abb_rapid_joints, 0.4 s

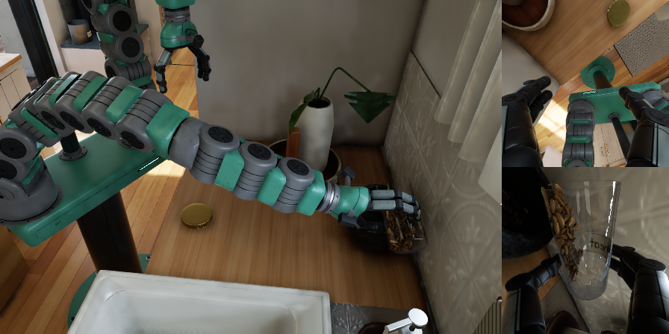R joints -39 18 18 12 59 6 -71, 951 118 1061, 80 51 -33, 41 -4 91, 62, tips 0 -39 145, 12 40 146, -12 39 146. L joints -9 -3 -3 22 6 33 87, 370 133 1191, 0 0 -100, -22 -98 0, 100, tips 0 59 145, 12 -58 147, -12 -58 147. Camera 1010 -478 1600, -45 64 -62, 81 58 1
T_ROB_R: MoveAbsJ [-38.6,18.0,18.0,12.3,59.3,5.6,-71.3], vmax, fine, tool0;
T_ROB_R: g_MoveTo 61.8;
T_ROB_R: Set_thumb [0.0,-39.5,144.7];
T_ROB_R: Set_index [11.5,39.5,146.3];
T_ROB_R: Set_middle [-11.5,39.4,146.3];
T_ROB_L: MoveAbsJ [-9.1,-3.0,-3.1,22.5,6.2,33.1,86.7], vmax, fine, tool0;
T_ROB_L: g_MoveTo 100.5;
T_ROB_L: Set_thumb [0.0,59.3,145.4];
T_ROB_L: Set_index [11.5,-58.0,146.8];
T_ROB_L: Set_middle [-11.5,-58.5,146.8];

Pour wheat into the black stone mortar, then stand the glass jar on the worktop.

T_ROB_R: MoveAbsJ [-33.5,18.5,15.5,12.1,61.8,7.7,-60.4], vmax, fine, tool0;
T_ROB_R: g_MoveTo 46.9;
T_ROB_R: Set_thumb [0.0,-2.5,132.8];
T_ROB_R: Set_index [11.5,9.5,138.7];
T_ROB_R: Set_middle [-11.5,8.3,139.3];
T_ROB_L: g_MoveTo 100.6;
T_ROB_L: Set_thumb [0.0,59.6,145.4];
T_ROB_L: Set_middle [-11.5,-58.4,146.8];
